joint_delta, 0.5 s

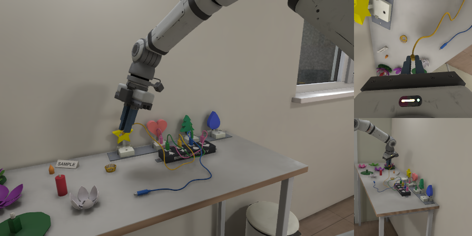R joints -31 40 78 22 54 71, 597 401 155, -2 35 -94, -79 -58 -20, 10. Torso joints 454. Camera -40 432 339, 93 -28 -25, -29 -96 -2

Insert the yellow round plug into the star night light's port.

R441609302103595670490
